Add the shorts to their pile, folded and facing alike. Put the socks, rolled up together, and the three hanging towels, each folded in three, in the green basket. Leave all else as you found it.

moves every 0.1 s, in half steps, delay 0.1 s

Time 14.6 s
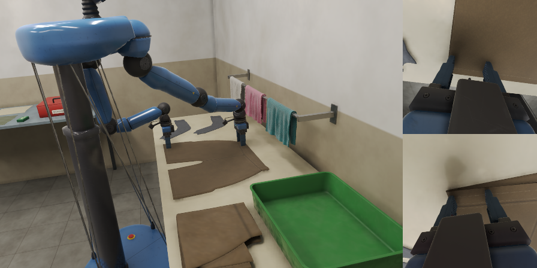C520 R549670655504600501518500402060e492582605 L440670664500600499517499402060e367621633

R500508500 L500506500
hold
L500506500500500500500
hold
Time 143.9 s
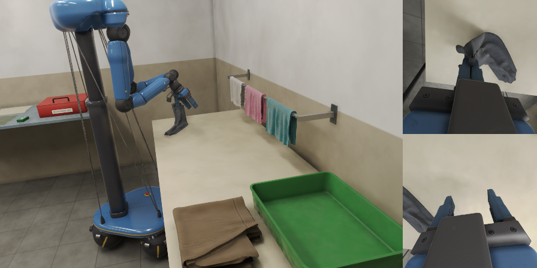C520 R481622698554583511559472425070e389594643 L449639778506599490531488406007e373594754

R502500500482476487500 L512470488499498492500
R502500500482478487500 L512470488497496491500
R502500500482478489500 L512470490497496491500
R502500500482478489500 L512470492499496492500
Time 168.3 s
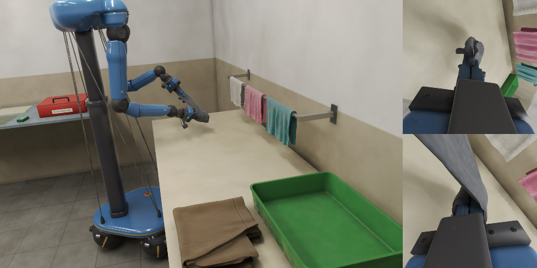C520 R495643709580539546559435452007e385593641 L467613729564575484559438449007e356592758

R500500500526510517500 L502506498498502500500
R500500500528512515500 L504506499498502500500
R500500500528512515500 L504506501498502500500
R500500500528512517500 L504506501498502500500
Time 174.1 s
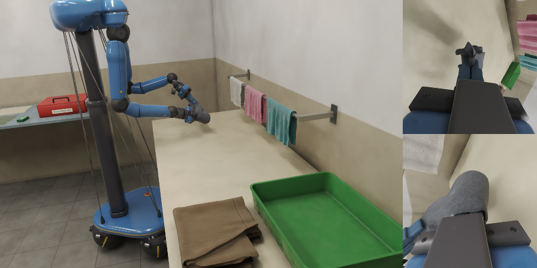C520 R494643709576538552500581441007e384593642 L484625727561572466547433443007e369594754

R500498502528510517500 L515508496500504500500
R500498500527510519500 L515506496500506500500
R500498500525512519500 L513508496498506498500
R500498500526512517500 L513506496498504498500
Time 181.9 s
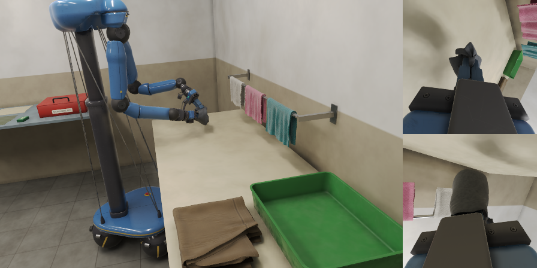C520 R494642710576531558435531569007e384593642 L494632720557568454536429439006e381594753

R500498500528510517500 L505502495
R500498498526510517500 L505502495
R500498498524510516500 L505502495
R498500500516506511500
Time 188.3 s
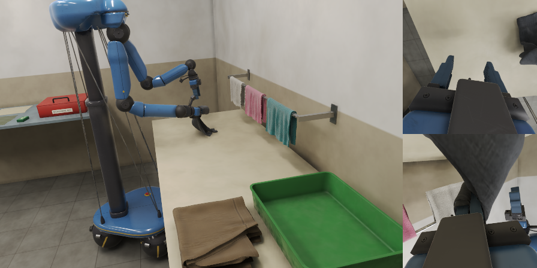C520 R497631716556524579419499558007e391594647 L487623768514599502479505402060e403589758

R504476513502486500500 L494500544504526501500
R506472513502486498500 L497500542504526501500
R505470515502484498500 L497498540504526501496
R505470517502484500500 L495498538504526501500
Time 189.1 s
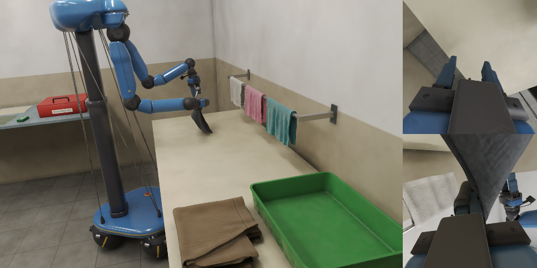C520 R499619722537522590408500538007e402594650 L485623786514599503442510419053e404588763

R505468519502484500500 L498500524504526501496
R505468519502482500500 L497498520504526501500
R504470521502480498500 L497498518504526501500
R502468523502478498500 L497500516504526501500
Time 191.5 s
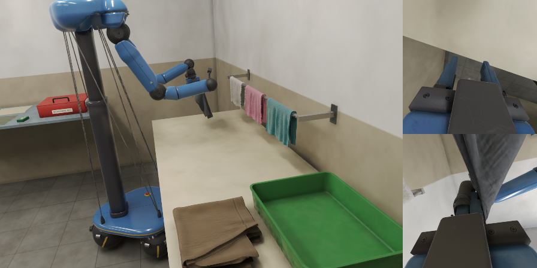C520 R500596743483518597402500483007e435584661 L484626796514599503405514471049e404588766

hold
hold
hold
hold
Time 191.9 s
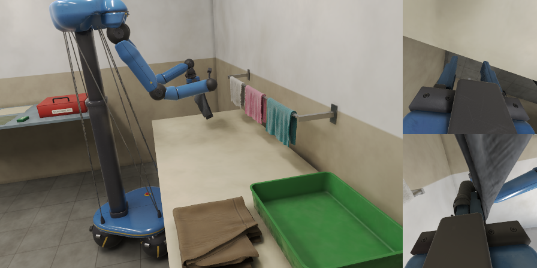C520 R501596743483518597402500483007e435584661 L484626796514599503405514471049e404588766

hold
hold
hold
hold
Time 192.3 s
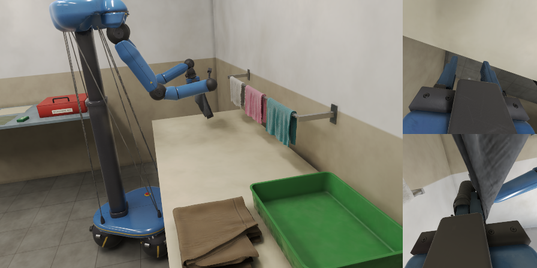C520 R501596743483518597402500483007e435584661 L484626796514599503405514471049e404588766

hold
hold
hold
hold
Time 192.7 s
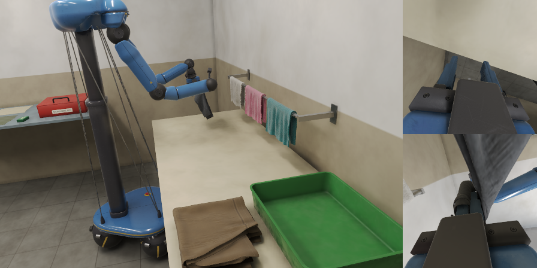C520 R501596743483518597402500483007e435584661 L484626796514599503405514471049e404588766

hold
hold
hold
R502514498500510500500
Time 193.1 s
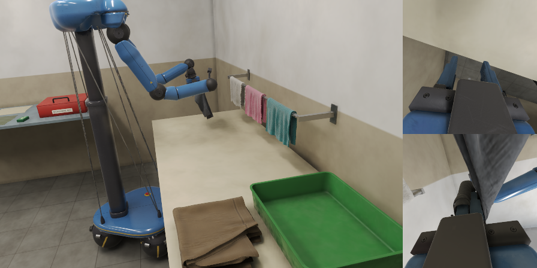C520 R501596743483518597402500483007e435584661 L484626796514599503405514471049e404588766

R502530498500520498500
R501536496502522498500
R501534496502522500500
R499534496500524500500
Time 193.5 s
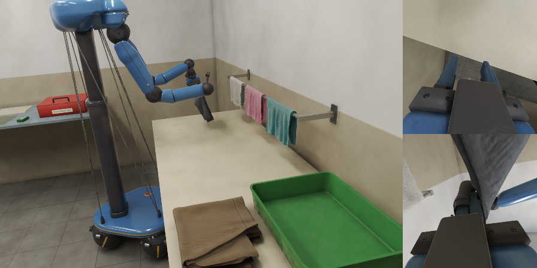C520 R501603742498517599400500498007e427588659 L484626796514599503405514471049e404588766

R497534493500522500500
R493534493500516500500
R489534494500508500500
R481534495
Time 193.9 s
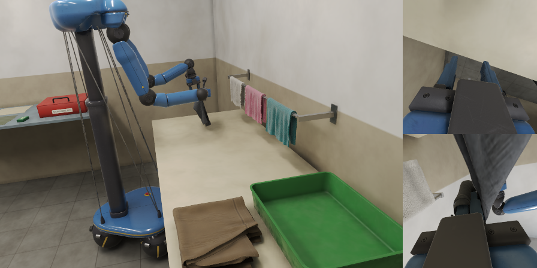C520 R500610741510517598401500510007e419591657 L484626796514599503405514471049e404588766

R475532494500502500500
R468532495
R463530494498500500500
R459530493
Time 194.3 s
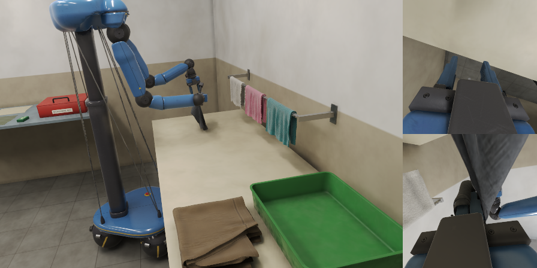C520 R493618740511518598401500511007e413592655 L484626796514599503405514471049e404588766

R457532492
R456532494
R454532494
R456532494
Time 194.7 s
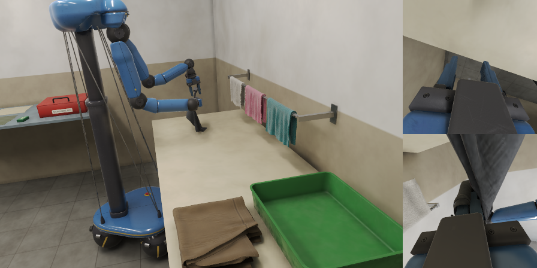C520 R483625738511518598401500511007e405593652 L484626796514599503405514471049e404588766

R456532494498500500500
R459532493498498500500
R461532493500496500500
R462532495500494502500
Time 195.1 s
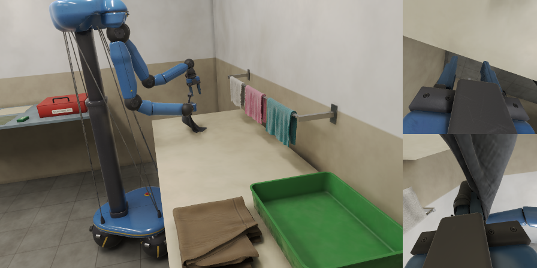C520 R474632737509519598400501509007e400594650 L484626796514599503405514471049e404588766

R462532495498494502500
R463534494498494500500
R463534494498492500500
R462532495498492500500
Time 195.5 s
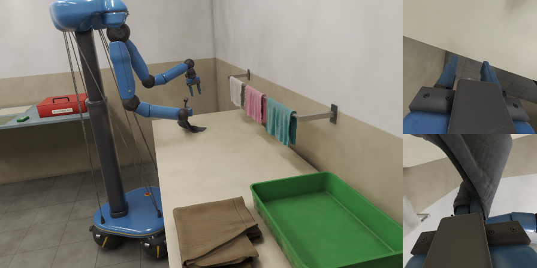C520 R466640736504520598400500504007e397594649 L484626796514599503405514471049e404588766

R462532495498492500500
R462532495500492500500
R462534495500492500500
R462534495498494500500
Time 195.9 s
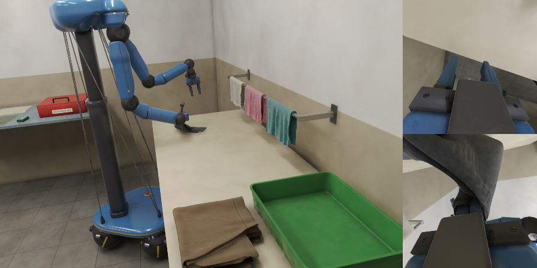C520 R458647735498520598400501498007e396594648 L484626796514599503405514471049e404588766

R462534495498494500500
R462534495498492500500
R464532496498492500500
R464532496498492502500
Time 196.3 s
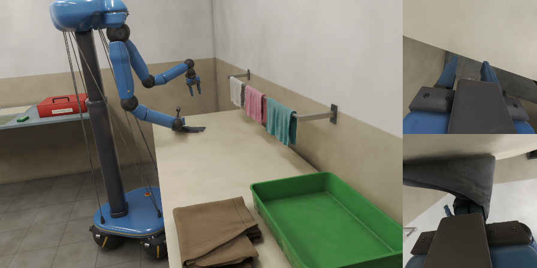C520 R450654734494522597400501493007e396594648 L484626796514599503405514471049e404588766

R464532496500492502500
R478520496500496500500
hold
hold
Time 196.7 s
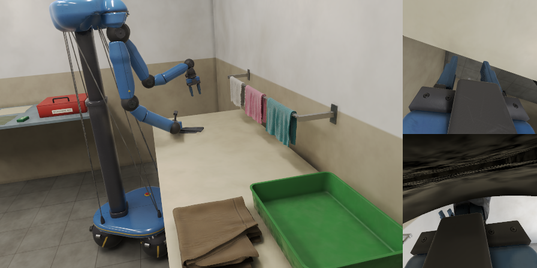C520 R445659733490522597401500490007e396594648 L484626796514599503405514471049e404588766

hold
hold
L502502464499506504503
L506504430499512506504
L506506420501514506500
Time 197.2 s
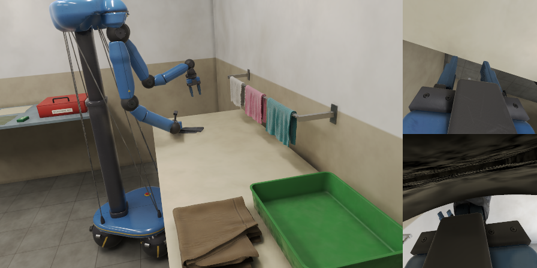C520 R445659733490522597400500490007e396594648 L484626788512599502404512475049e404588763

L505510422501514504506
L503514423499512504500
L503518425497512506500
L502520427499514506500
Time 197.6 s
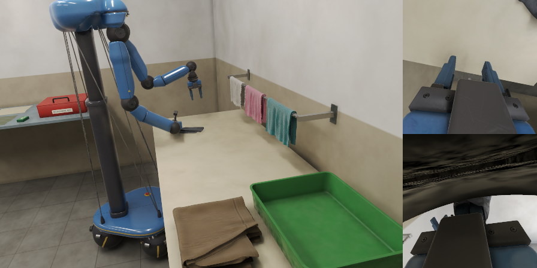C520 R445659733490522597400500490007e396594648 L485629771508600501401508485055e404589758

L502522429499514506503
L500524429499514506500
L502524431499514504500
L499526433499514504500
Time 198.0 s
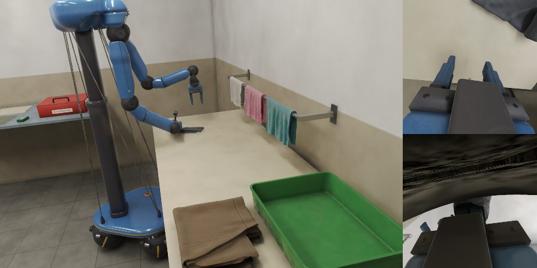C520 R445659733490522597400500490007e396594648 L485634756504600501400504495058e404588754

L499528435499512506503
L497528437499512506500
L497530437499512504500
L495538434499510504500
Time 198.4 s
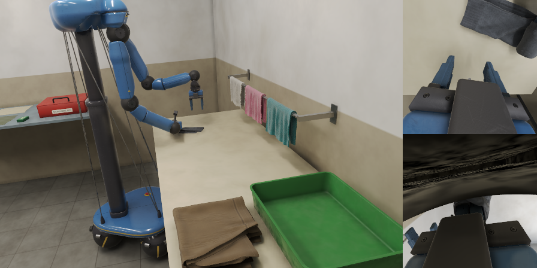C520 R445659733490522597400500490007e396594648 L485641742500600501400500505061e406588750

L496544430499508504500
L493548434499508504500
L492552440499508504500
L493550456499506504500
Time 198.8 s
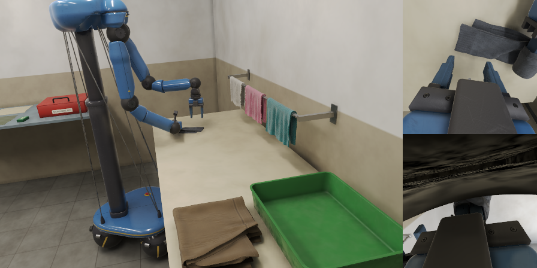C520 R445659733490522597400500490007e396594648 L483652727496600501401496511061e408587745

L496544475500506502500
L498538489
L498532498
L498530500
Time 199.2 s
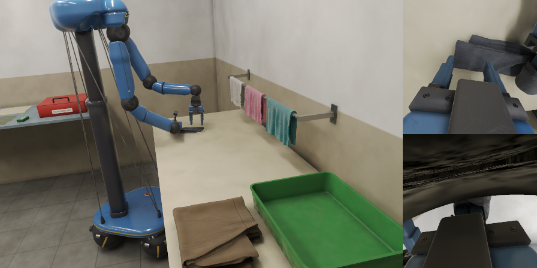C520 R445659733490522597400500490007e396594648 L483661724495600501401495514061e410585743

L500528500
L500524500
L500520500
L498512500
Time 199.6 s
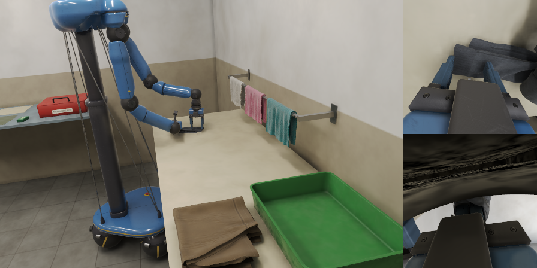C520 R445659733490522597400500490007e396594648 L483666724495600501401495514061e412585743

hold
hold
hold
L498500502500500500493
L493502503
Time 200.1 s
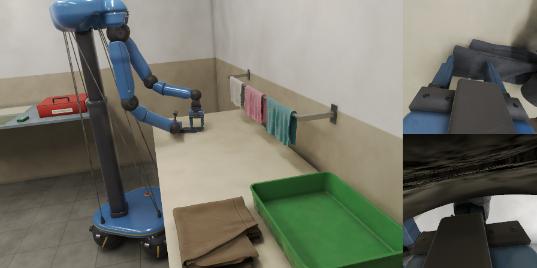C520 R445659733490522597400500490007e396594648 L483667724495600501401495514061e411585743

L492504501
L494504501500500502500
L498506500
L500508500
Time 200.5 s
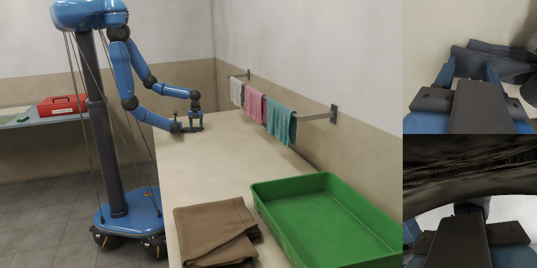C520 R445659733490522597400500490007e396594648 L481668724494600501401494514054e411585743

L500510500
L500508500
L500506500
L498508500
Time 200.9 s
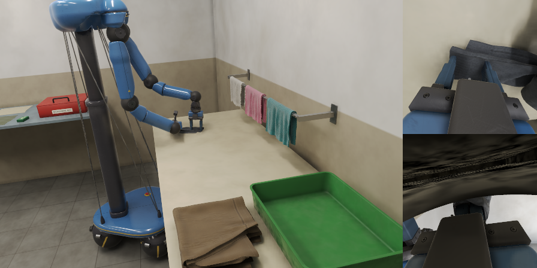C520 R445659733490522597400500490007e396594648 L481670724495600501401495514054e412585743

hold
hold
hold
hold
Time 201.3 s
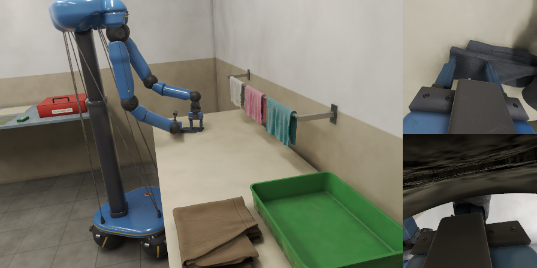C520 R445659733490522597401500490007e396594648 L481670724495600501401495514054e412585743

L498508502500500502490
hold
hold
L498506502
L496506501501500504490
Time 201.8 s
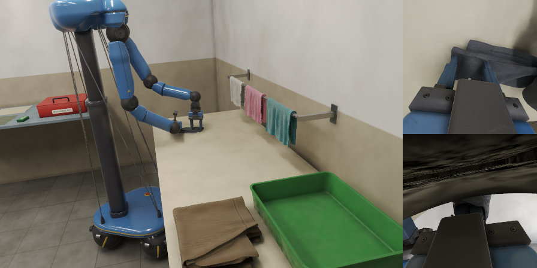C520 R445659733490522597400500490007e396594648 L482670724495600500401495514044e412585743

L496506501501500504490
L496508501
hold
L496506501501500504490
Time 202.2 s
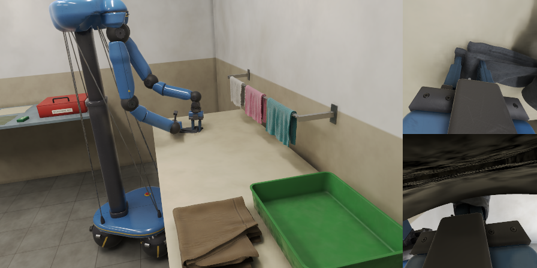C520 R445659733490522597401500490007e396594648 L482670724495600501401495514035e412584743

L496506501501500506490
hold
hold
L496506501500500502492
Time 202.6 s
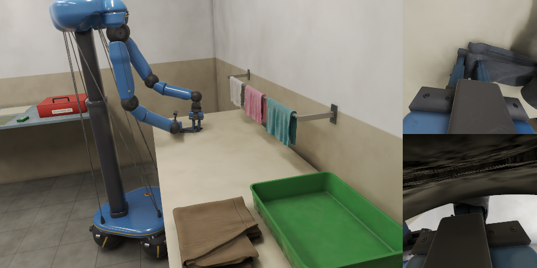C520 R445659733490522597401500490007e396594649 L481670724492600501401492514025e413584743

L496506501501500504500
L496506501501500506500
hold
L496506501500500502490
L496506501500500500491
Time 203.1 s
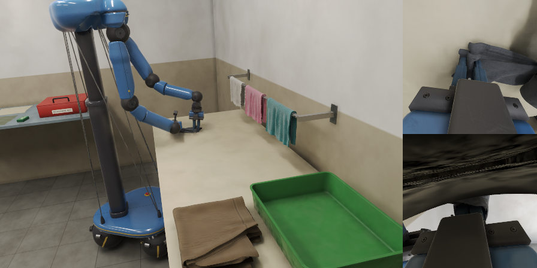C520 R445659733490522597401500490007e396594648 L481670724490600501401490514012e415583742

L496506501500500502494
hold
hold
hold
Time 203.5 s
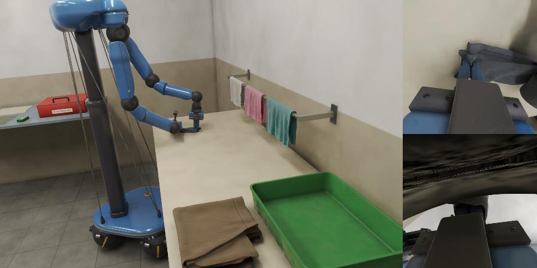C520 R445659733490522597401500490007e396594649 L481670724490600501401490514006e415583743

hold
hold
hold
hold
hold
hold
hold
hold
L498508502
L498506502
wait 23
L498508502
hold
L498506502
hold
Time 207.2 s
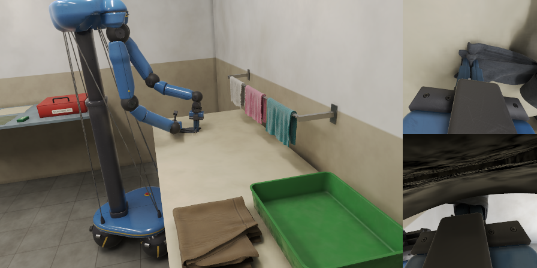C520 R445659733490522597401500490007e396594649 L481670724490599501401490514006e415583743

hold
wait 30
L497488504500498498500
L495472505
L495464505501498496500
